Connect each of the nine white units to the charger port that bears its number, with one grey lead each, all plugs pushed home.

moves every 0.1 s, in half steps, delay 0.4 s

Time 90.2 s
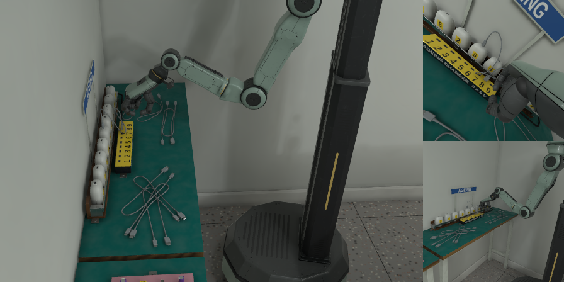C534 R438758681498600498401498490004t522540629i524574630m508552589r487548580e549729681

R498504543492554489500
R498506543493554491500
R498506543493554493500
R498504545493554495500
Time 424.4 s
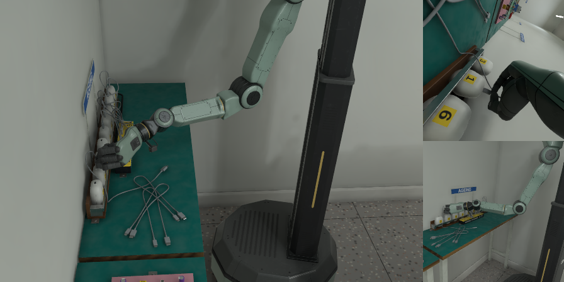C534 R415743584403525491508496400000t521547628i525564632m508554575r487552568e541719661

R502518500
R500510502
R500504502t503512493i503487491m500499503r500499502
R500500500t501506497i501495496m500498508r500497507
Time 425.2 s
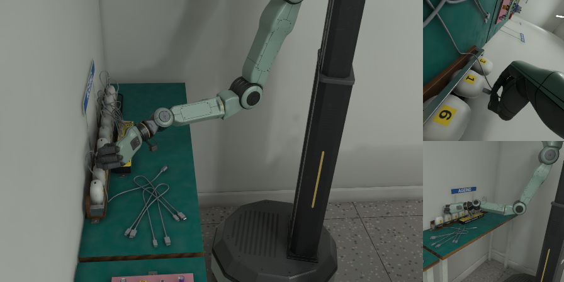C534 R415743584404526491508496400000t522547628i525564631m508553579r487550570e541719662

Ri500501500
hold
hold
R510490497500498500500t500501500
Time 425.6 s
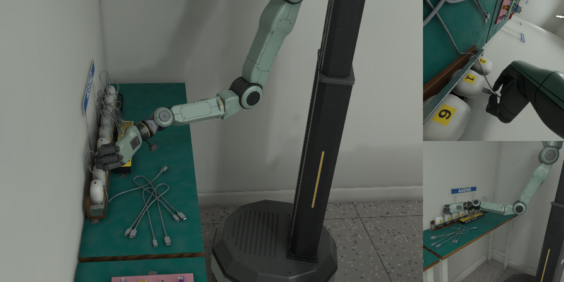C534 R415743584404526491508497400005t523539628i524575630m508552589r487549579e541719662

R523482491502494498500
R537480479505490491500
R548486469508486483500
R552514465514482470500
R548544467523480459500
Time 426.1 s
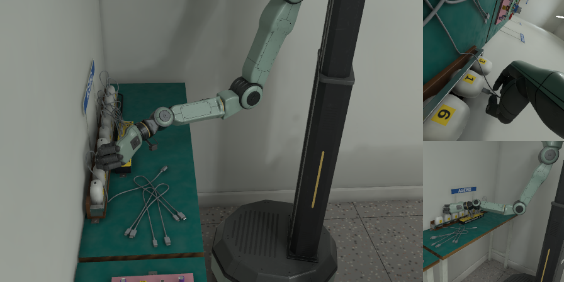C534 R417741583404526489510497401004t522539628i524574630m508553589r487549580e542720662

R543560478526482454500
R541566486528482454500
R542564494530482454500
R543558504530484452500
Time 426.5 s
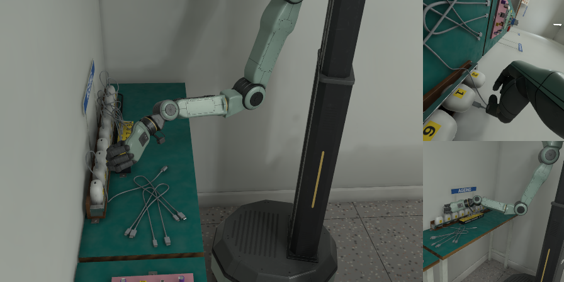C534 R428743577412544482521503402004t522540628i524574630m508553589r487549580e541719660

R546552512530484452500
R547544518530482454500
R550534523530482454500
R552526529528480454500
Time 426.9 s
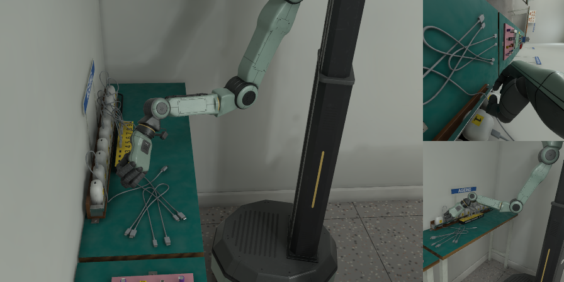C534 R440760575438578487539515409004t522540628i524574630m508553590r487549580e532714654

R554516537528480454500
R554506543528480452500
R553496547526478452500
R553490551524476452500
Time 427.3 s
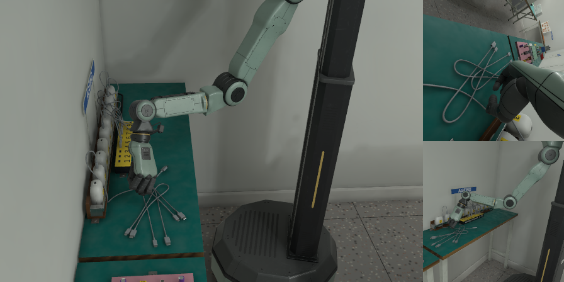C534 R452769581469595500557518420004t522540628i524574630m508553590r487549580e521707648

R552490555522478455500
R550490558520478457500
R546496552517480465500
R534502542513486474500
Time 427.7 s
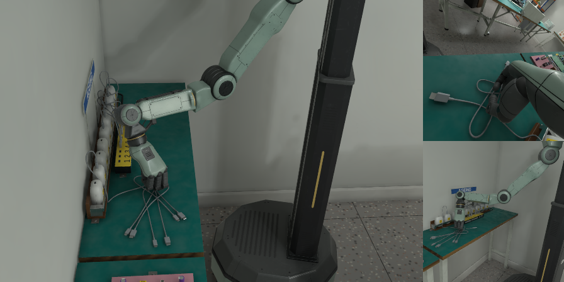C534 R466770592502599517574509434004t522540628i524574630m508553590r487549580e511697642

R522504527506492485500
hold
hold
hold
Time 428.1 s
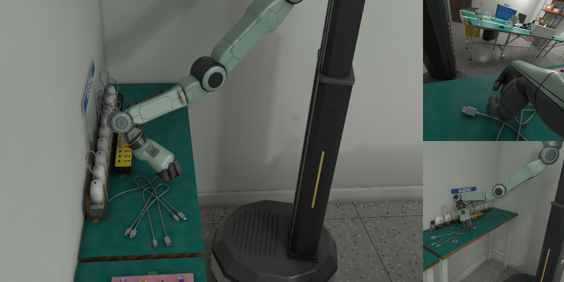C534 R476768603522593530583498445004t522540628i524574630m508553590r487549580e504688639

hold
B506500500
B517500500
B528500500
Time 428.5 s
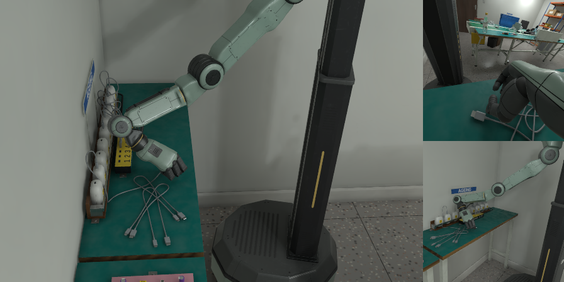C534 R477769605526591532584495447004t522540628i524574630m508553590r487549580e503688639

R494504503500500498500 B530500500
B522500501
hold
hold
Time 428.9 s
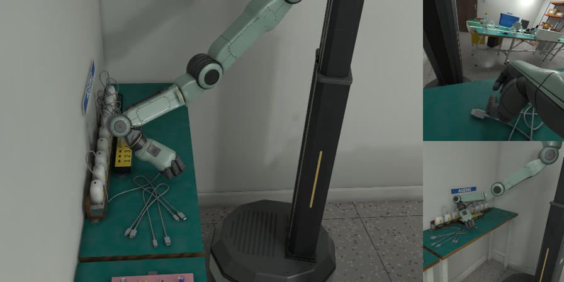C534 R473768606525591532584495447004t522540628i524574630m508553590r487549580e497688640

hold
hold
hold
hold
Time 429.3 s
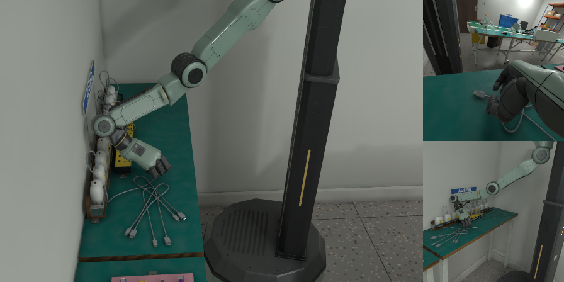C534 R465769607526591532584494447004t522540628i524574630m508553590r487549580e491688641

hold
hold
hold
hold
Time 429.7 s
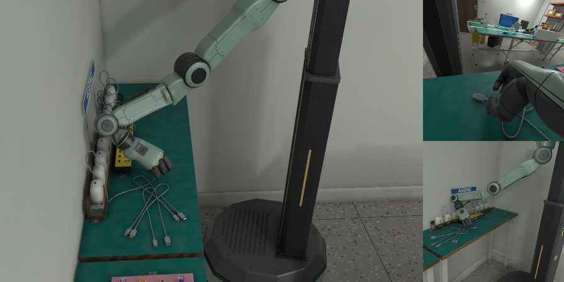C534 R465769607526591532584494447004t522540628i524574630m508553590r487549580e491688641

R496502501
R496500501
R496500499
hold
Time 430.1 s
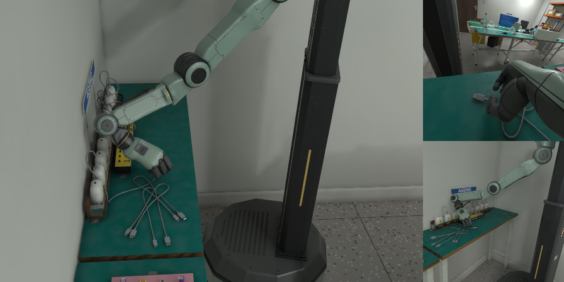C534 R466769607526591532585495447004t522540628i524574630m508553590r487549580e491688641

hold
hold
hold
hold
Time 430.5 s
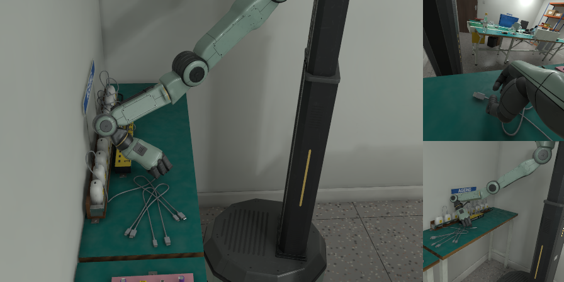C534 R465769607526591532584495447004t522540628i524574630m508553590r487549580e489685640

hold
R501502506496506499500
R502506512492512499500
R502512514490514499500
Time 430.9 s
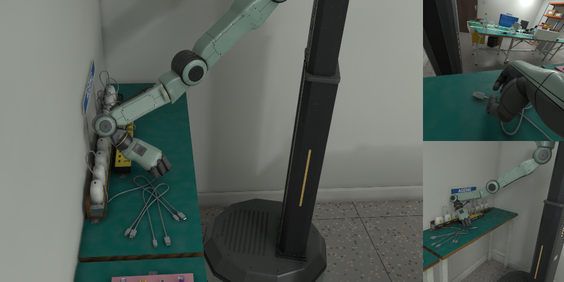C534 R465769607526591532584495447004t522540628i524574630m508553590r487549580e489686640

R502518512492514499500
R503522508496510499500
R505524505
R505520503
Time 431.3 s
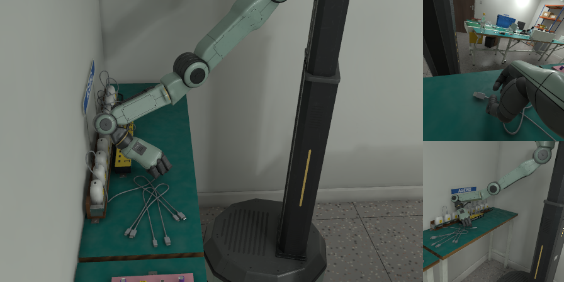C534 R465770609528593525580491441004t522540628i524574630m508553590r487549580e493692646

R505512503
R502504502
hold
hold
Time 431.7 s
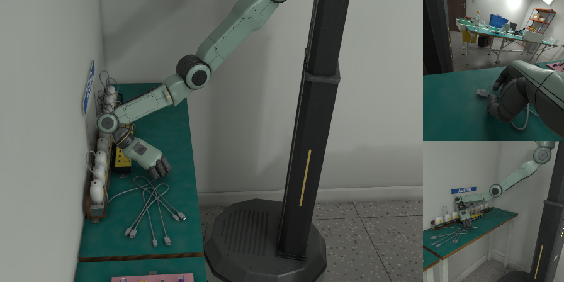C534 R466775610530593522578490438004t522540628i524574630m508553590r487549580e492693647

Ri500499500
Rt500504501i500496501
hold
Rt500504500i500495500
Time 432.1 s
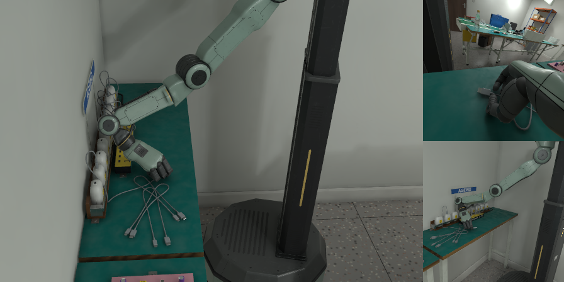C534 R466776610530593522578490438004t522540628i524574630m508553590r487549580e492693647

Rt500503500i501494500
Rt500503500
Rt500503500i501495500
Rt500504500
Rt500500499i500499499
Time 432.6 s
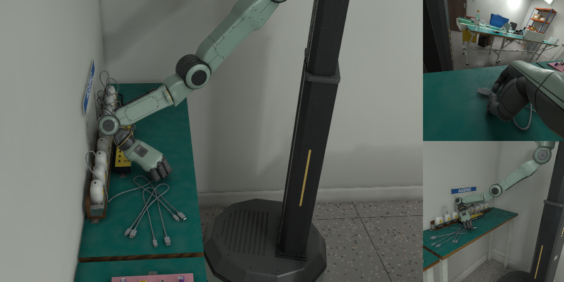C534 R466776610530593522578490438000t522544629i524569631m508553590r487549580e492693647

Rt500504498i500495497m500500499r500500499
Rm500500496r500500497
R500496500i501495498r500500496
R498490498m500500496
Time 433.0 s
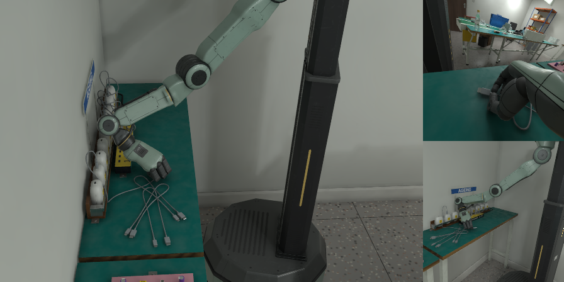C534 R466776610530593522578490438000t522546629i525565632m508553590r487549580e492693647

R495484497r500501497
R493480495m500500498
R493478495
R493480495
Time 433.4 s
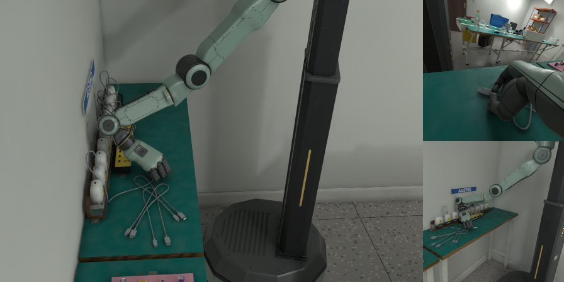C534 R466775610530593522578490438000t522546629i525564631m508553586r487549576e493693648

R495486497
R498492498
R500496500
R500498500
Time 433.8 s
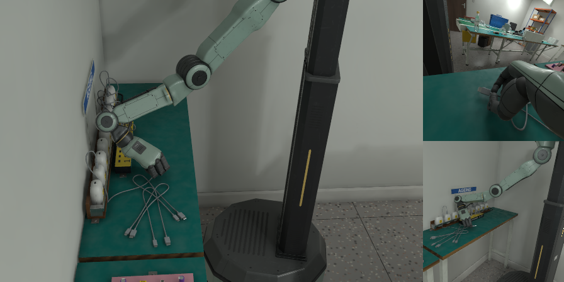C534 R464770609530593522578490438000t522546629i525564631m508553584r487550574e493693647

hold
hold
R490492483497506506500
R479484466494514515500
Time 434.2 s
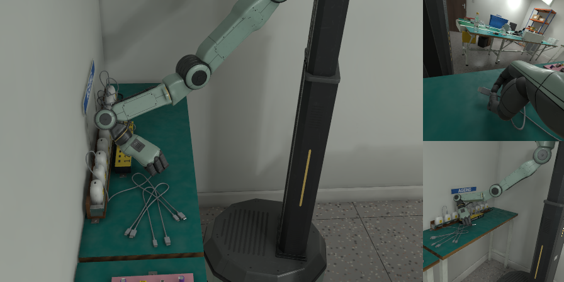C534 R464769608530593522578490438000t522546629i525564631m508553584r487550574e493693647

R477482461491520521500
R477484461489522526500
R475488461490524528500
R473490465488526532500
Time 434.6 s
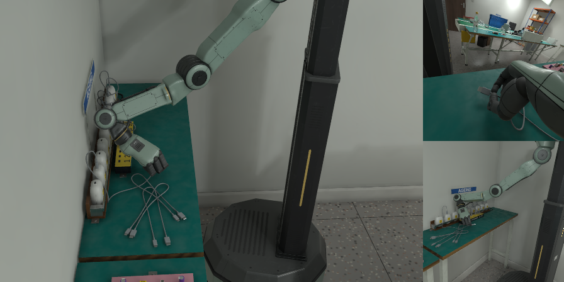C534 R461768605526595519575493434000t522546629i525564631m508553583r487550574e494695648

R474494471487528536500
R475494477485528538500
R474490485483530541500
R471484494482530545500
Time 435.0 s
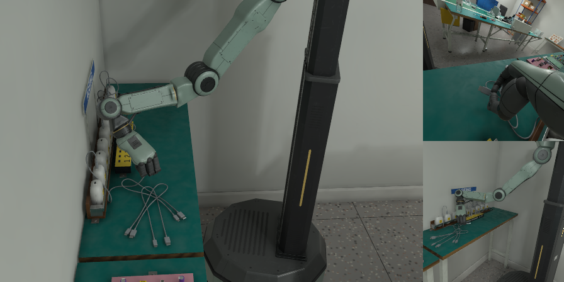C534 R456765596510599509564501423000t522546629i525564631m508553583r487550574e504704652

R470478502482530547500
R469470512482530547500
R471462522482528549500
R474454530483526551500
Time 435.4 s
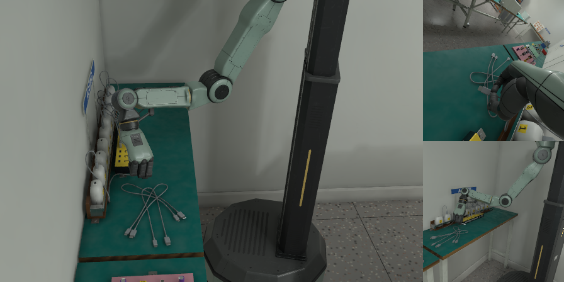C534 R448763591481598499544507410000t522546629i525564631m508553583r487550574e519714659

R475448538483524551500
R478442545485522552500
R479440551487522554500
R480450557489520554500
